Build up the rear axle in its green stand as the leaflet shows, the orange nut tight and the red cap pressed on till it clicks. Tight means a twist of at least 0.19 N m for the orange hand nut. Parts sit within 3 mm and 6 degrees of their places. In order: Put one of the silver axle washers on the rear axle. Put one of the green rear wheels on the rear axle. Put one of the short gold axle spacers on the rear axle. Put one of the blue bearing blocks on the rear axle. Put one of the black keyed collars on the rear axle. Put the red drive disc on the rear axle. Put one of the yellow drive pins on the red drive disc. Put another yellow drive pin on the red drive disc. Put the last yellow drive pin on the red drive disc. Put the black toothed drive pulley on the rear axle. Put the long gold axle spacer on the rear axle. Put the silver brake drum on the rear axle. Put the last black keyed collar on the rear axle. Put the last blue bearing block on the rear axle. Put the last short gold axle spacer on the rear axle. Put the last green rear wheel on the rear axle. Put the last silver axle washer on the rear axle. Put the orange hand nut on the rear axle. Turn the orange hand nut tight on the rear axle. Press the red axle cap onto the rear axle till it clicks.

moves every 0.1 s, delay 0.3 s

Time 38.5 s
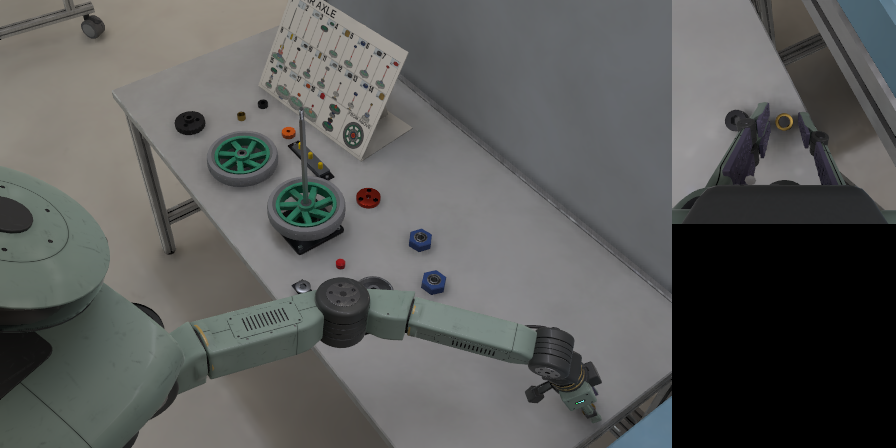C548 R624828427549587508516500401034e505771439

hold
hold
R500498500
R497489502
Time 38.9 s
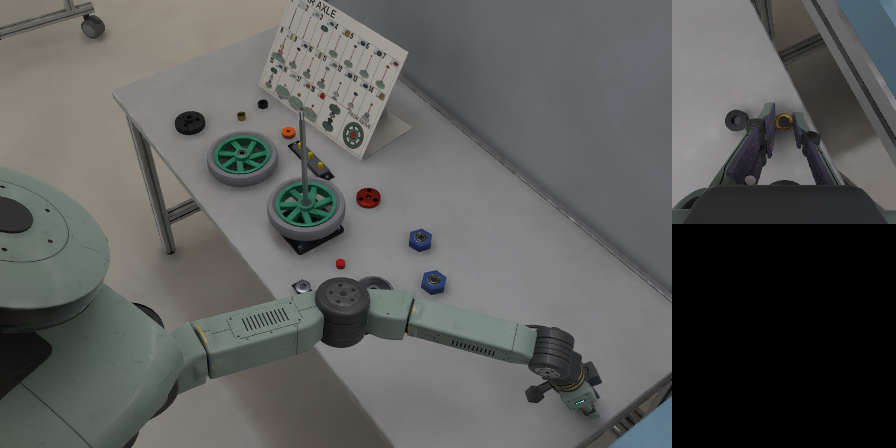C548 R624828427549587508516500401022e505771439

R492478507500499500500
R481473517500497500500
R470475525500495500500
R465477530500494500500
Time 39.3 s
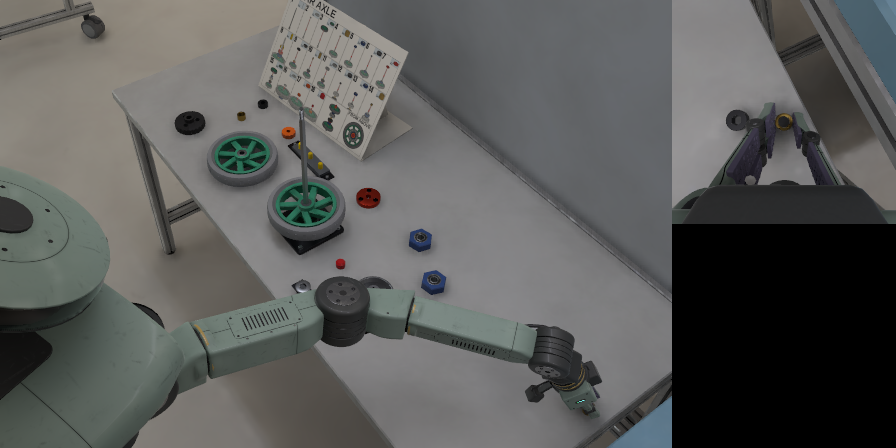C548 R624826427549587508516500401021e505770440

R464476532499494501500
R464476532499494501500
R464476532500494501500e470491531
R463477531500494501500e470493528
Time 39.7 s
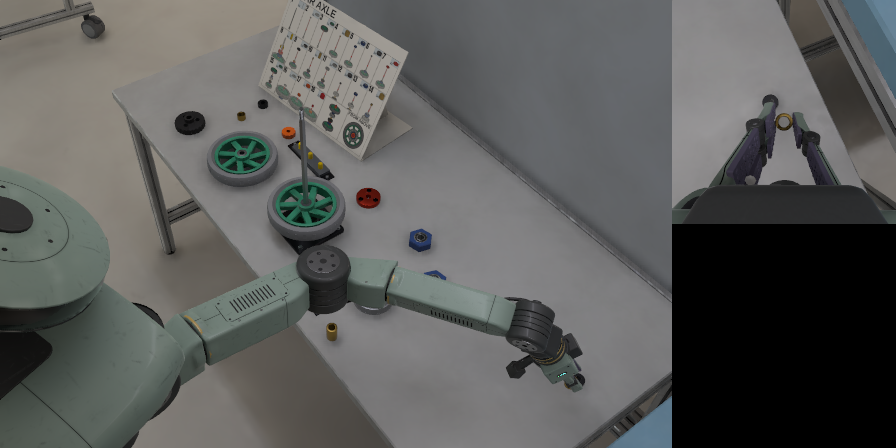C548 R610814438549586512524500403021e492764460

R463476532500494501500e469491526
R464475532500494501500e469489524
R464476531500494501500e469491521
R463476533500494501500
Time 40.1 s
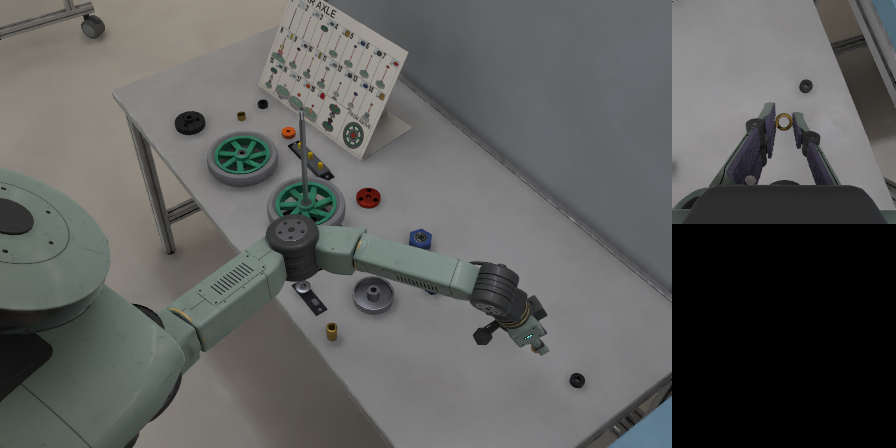C548 R596805450548586516531500405021e482762470

R464476531499494501500
R464476531499494501500
R464476532500494500500
R464476532500494500500
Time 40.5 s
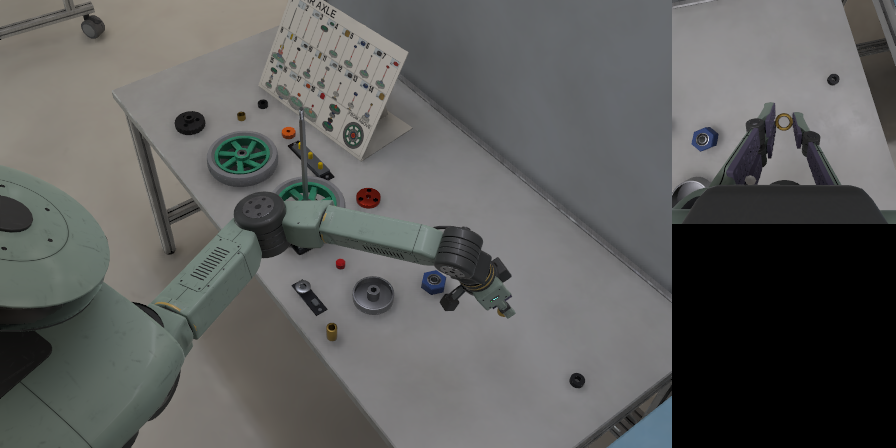C548 R580794463546586520539500408021e468758480

R464476532500494501500e467490510
R464476532500494501500e469492508
R463475532500494501500e468492507
R463475532500494500500e470490505
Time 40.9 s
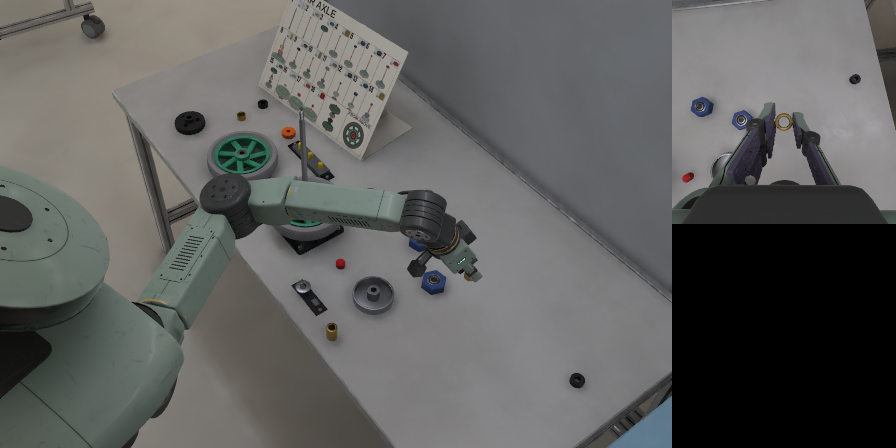C548 R563782478544586524548500412021e449752487

R464476532500494500500e470492504
R464476531500494501500
R464475531500494501500
R464476531500494500500
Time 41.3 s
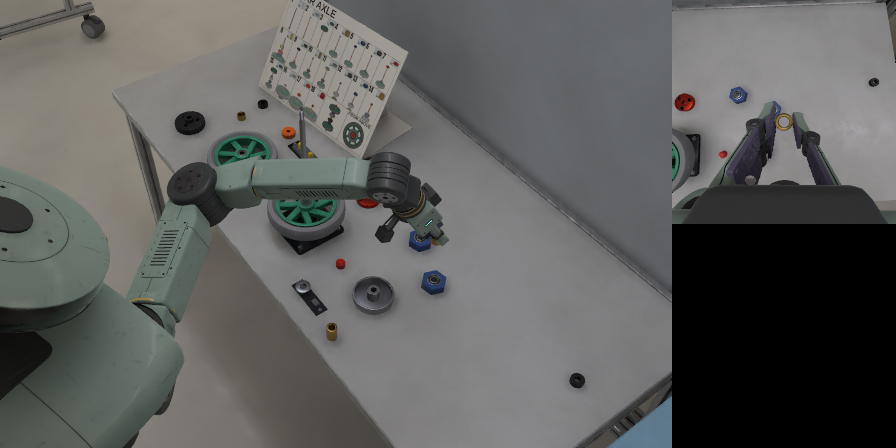C548 R546772492542586528556500417021e435748489

R464476532500494500500
R464476532500494500500
R464476531500494500500e479494498
R464476530500494500500
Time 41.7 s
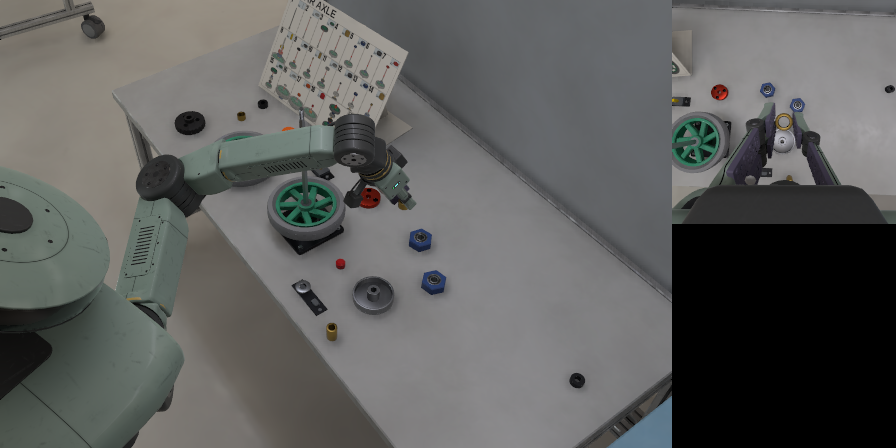C548 R533762503539587531562500422021e426745489

R464476531500493501500
R464475532500493501500
R464476531500494500500
R464476531501494500500
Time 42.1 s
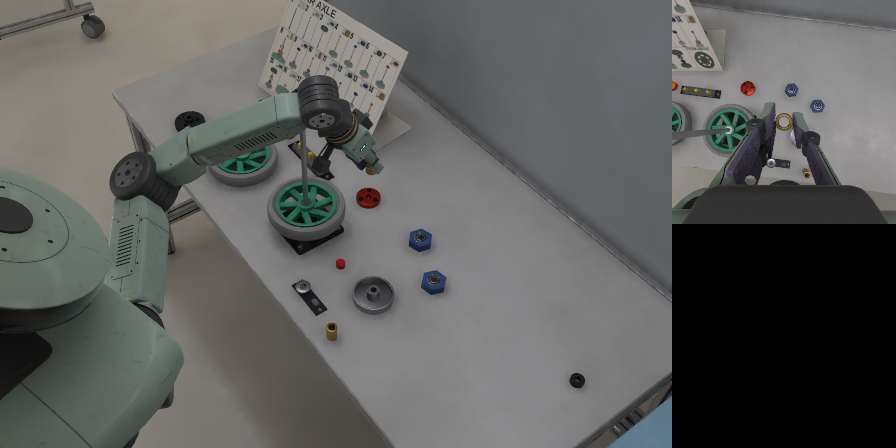C548 R517752517537587534569499427021e415742488

R463476531501494500500
R464476530500494500500
R466478530500494500500e493492496
R473487524501495500500e493496497
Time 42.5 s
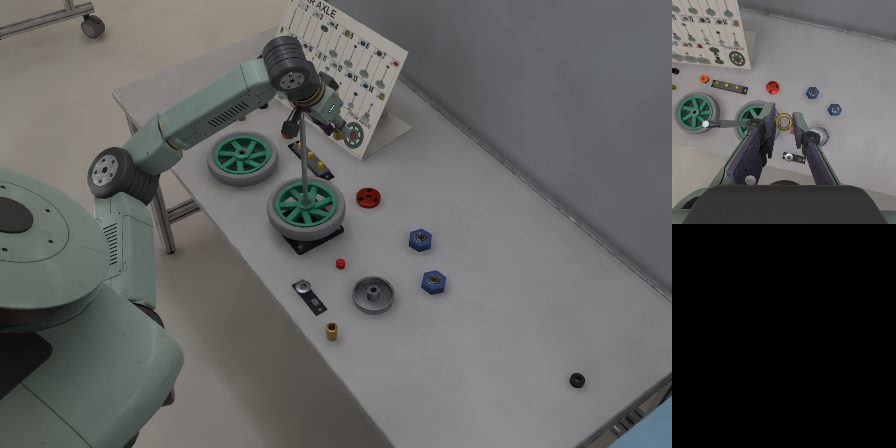C548 R501741530533587537575500434021e407737486

R481498516501497501500e493500498
R490501508
R497501503500499500500
hold
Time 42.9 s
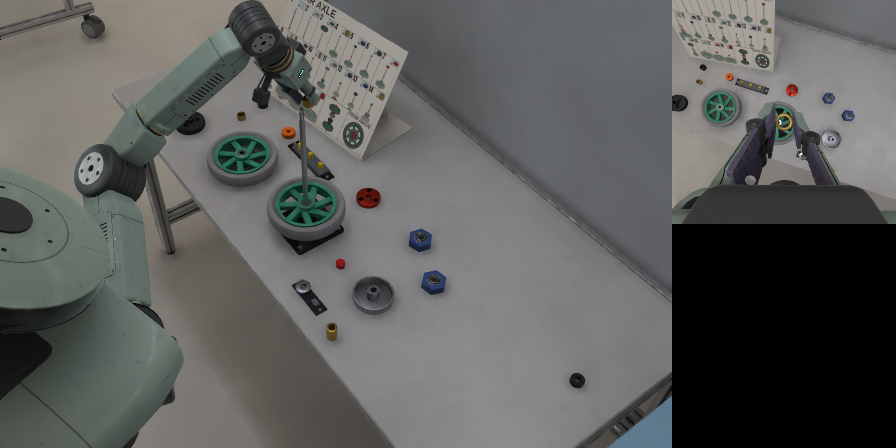C548 R486733543530587540581499441021e403733484

hold
R500508499
R500516500
R500519500
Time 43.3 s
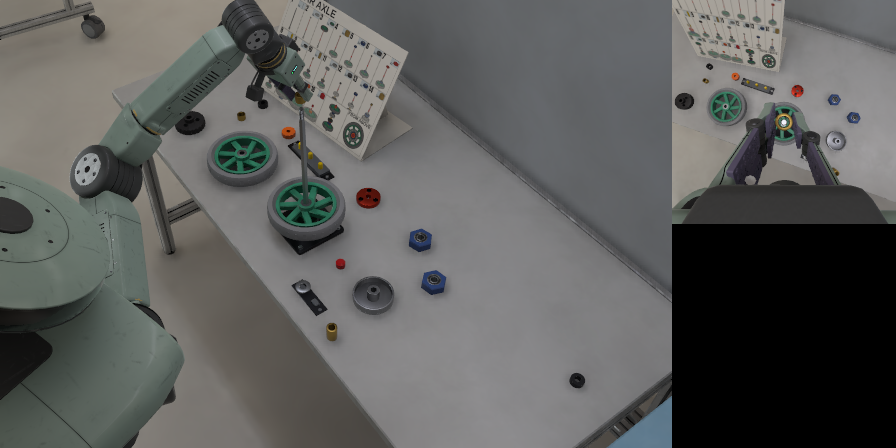C548 R484733544529587541581500442021e402733484

R501520500
R500524500
R500530500
R500537500
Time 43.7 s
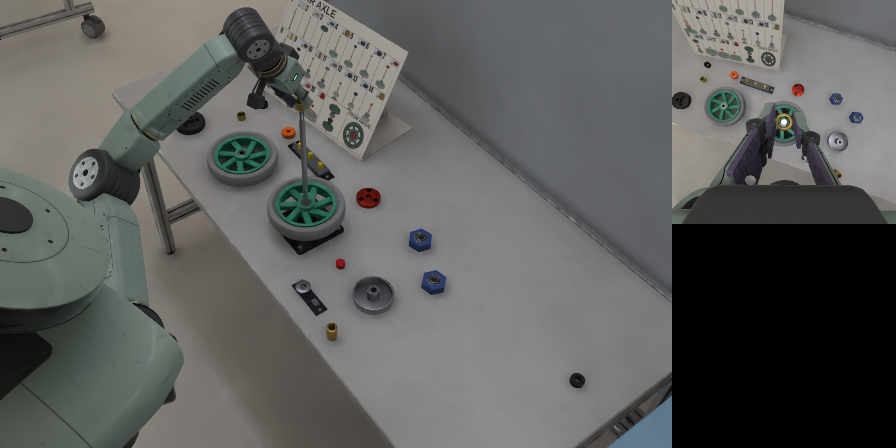C548 R484739544529587541581500442021e400737484

R500544500
R500550500e488532500
R500553500e491534500
R500553500e490533498
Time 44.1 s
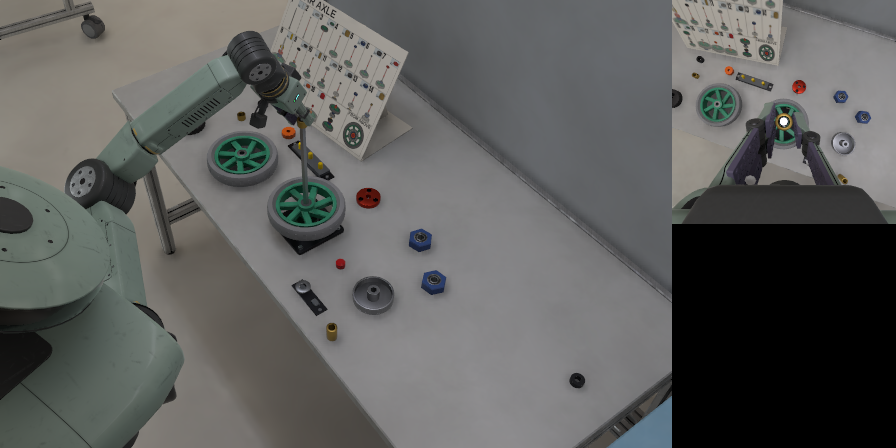C548 R484754544529587541581500442021e395747485

R500554500
R499554500
R500553500
R500550499e494530494
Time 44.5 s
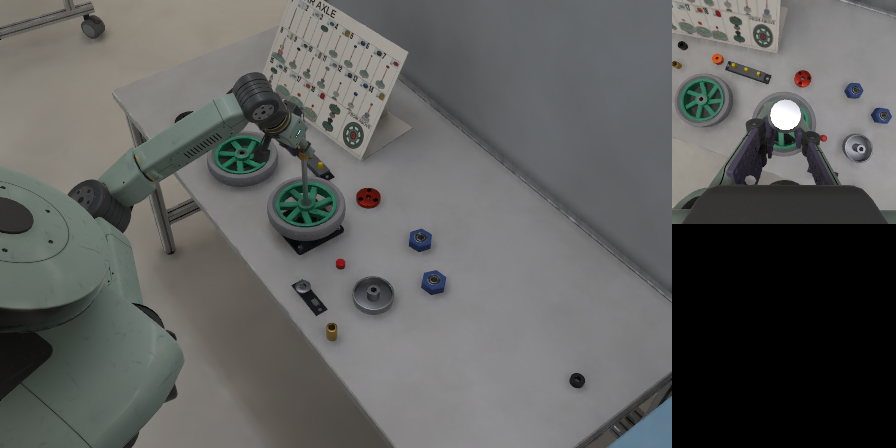C548 R484774544529587541581500442021e392758484

R500544500e496528494
R500533500
R500521500
R500509500
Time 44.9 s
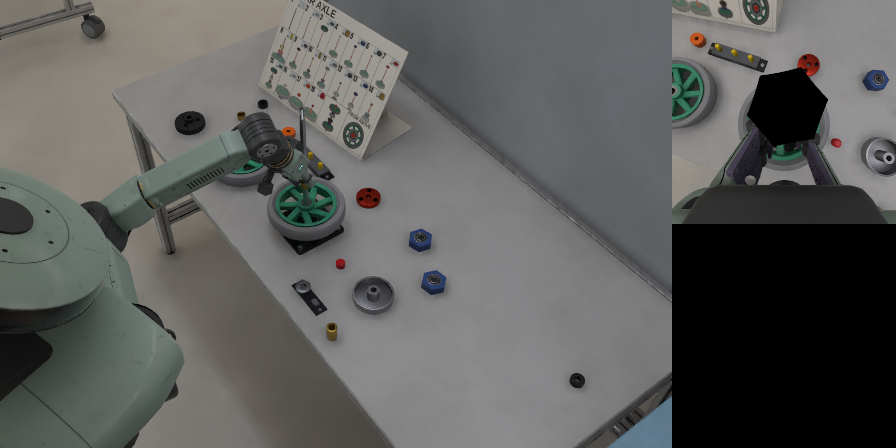C548 R484799544529587540581500442021e388774481

hold
R500501499
hold
R500501500500500500512
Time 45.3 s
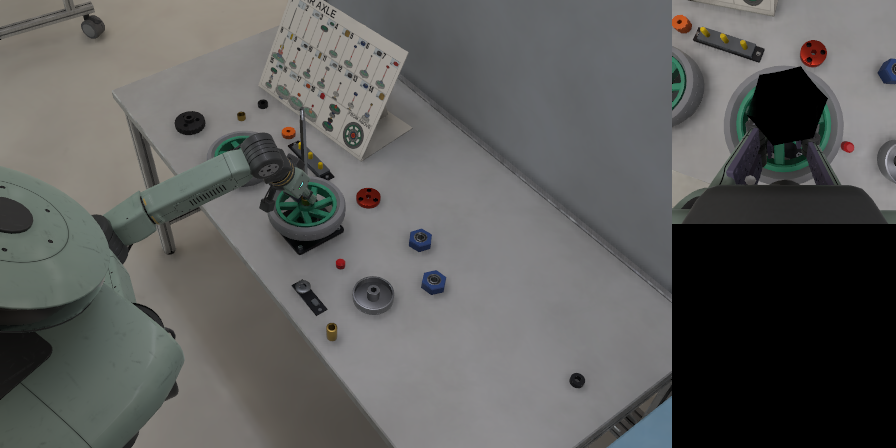C548 R484807544529587541581500442021e388777481

hold
hold
hold
R499498499
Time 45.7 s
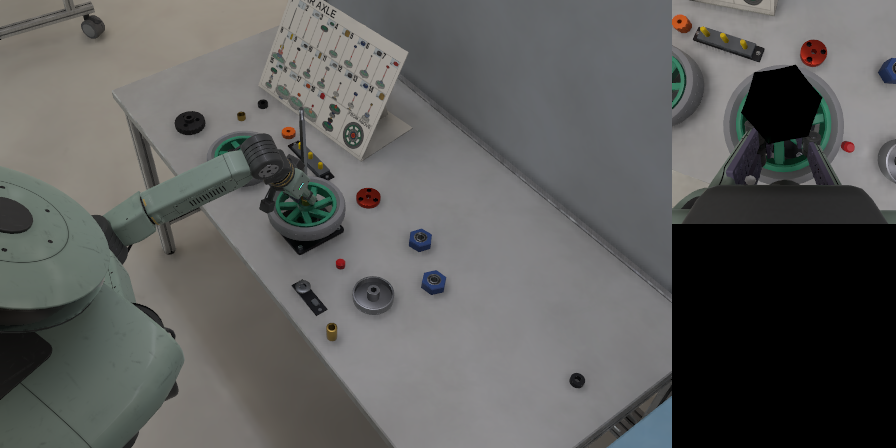C548 R484807544529587541581500442029e388777481

R494490492
R489481483500500500530
R488480470500499500500
R495485462500497500500e490498495
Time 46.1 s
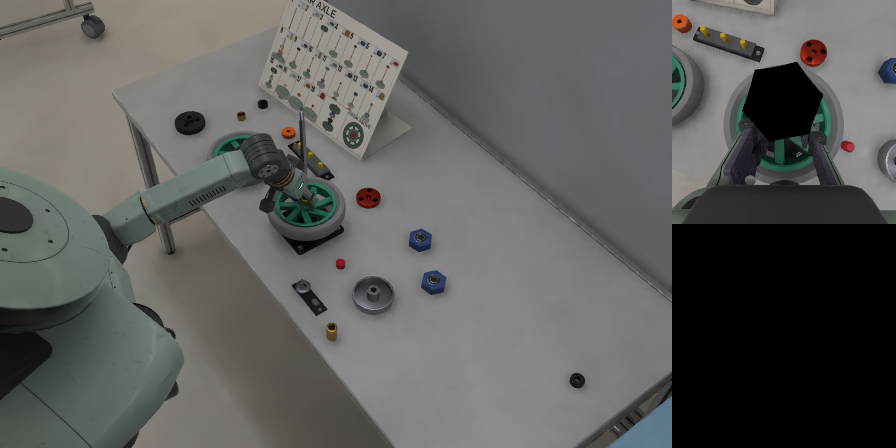C548 R483806543529587541581500442034e387776480

R516496465499494500500
R537506474499492500500
R548511481500492501500
R551512484500492501500e549500518
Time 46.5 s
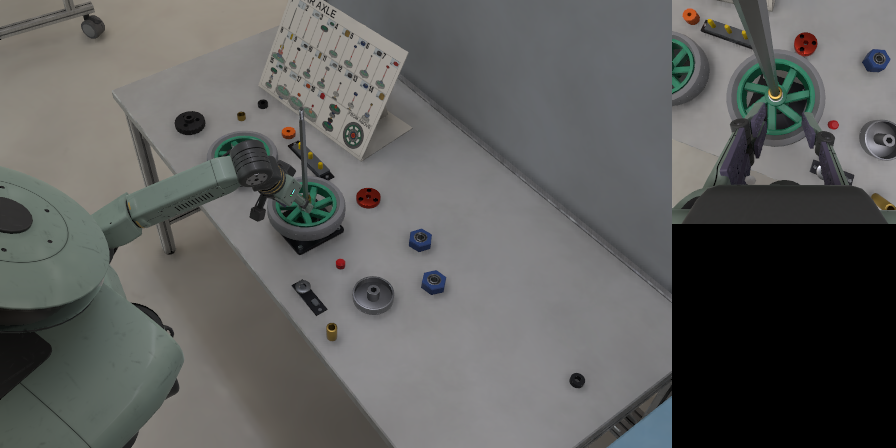C548 R483799529528586542584500446055e383775479

R551511489500491500500
R552511492500490500500
R552511497500491500500
R551511501500491499500e556501504
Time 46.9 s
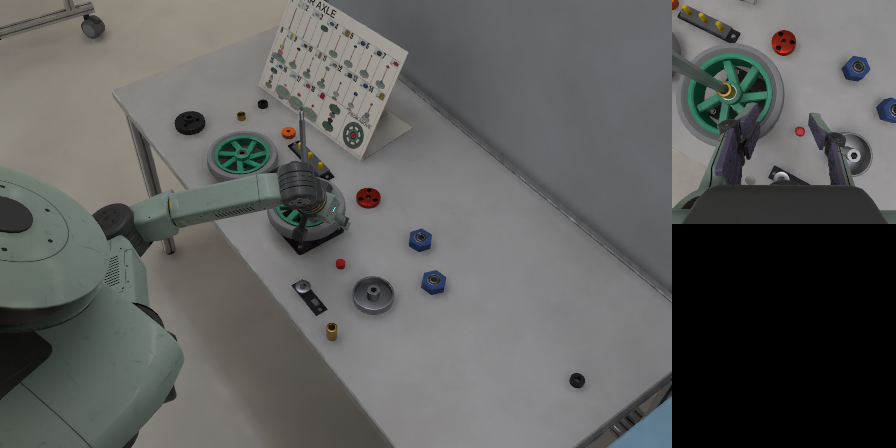C548 R501804523522587545589500455064e398774485

R552511506500491499500
R550511510501492500500
R549510514501492500500
R546509516501492499500
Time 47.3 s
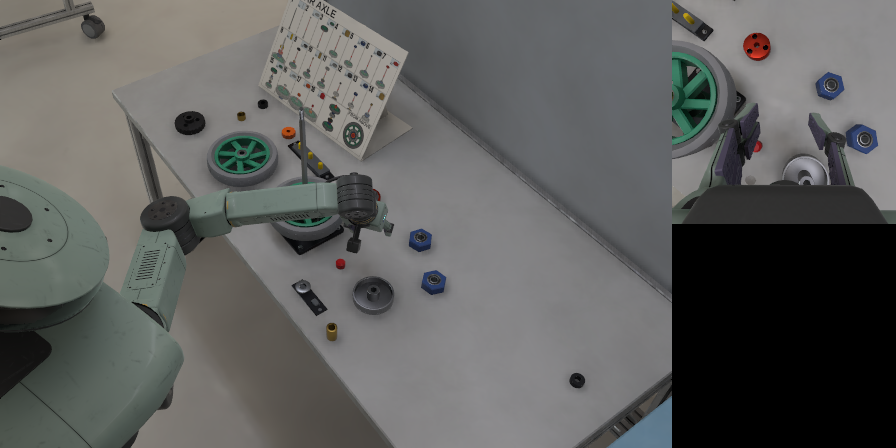C548 R524809522515587547595500469064e423773489

R538508515501493499500
R527506512501496499500
R515502508501498499500
hold
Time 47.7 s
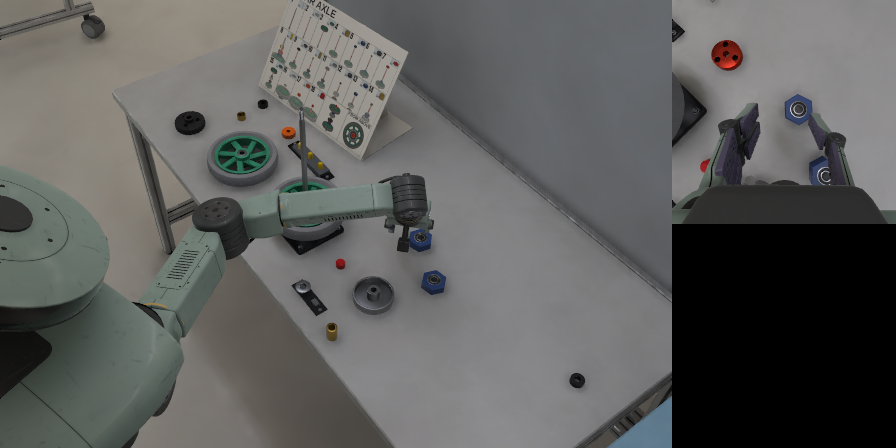C548 R545813528509587549598501481064e448770487

hold
hold
hold
hold
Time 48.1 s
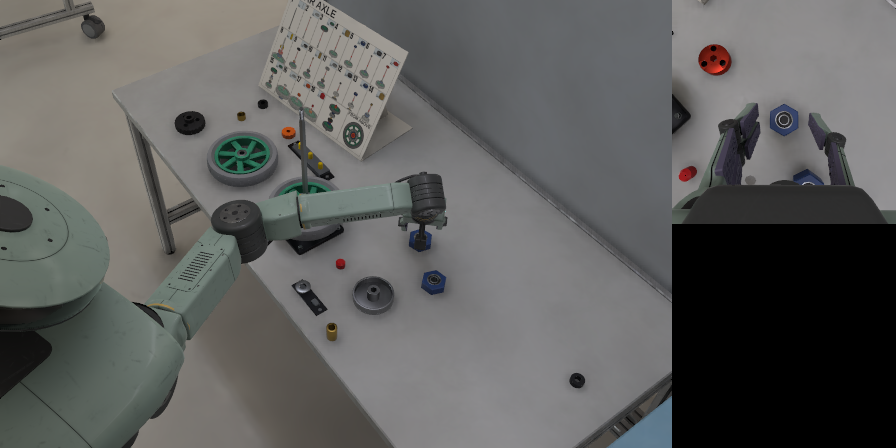C548 R550814531508587550599500484064e457769484

R500500501
hold
hold
hold
R500511501e501509499
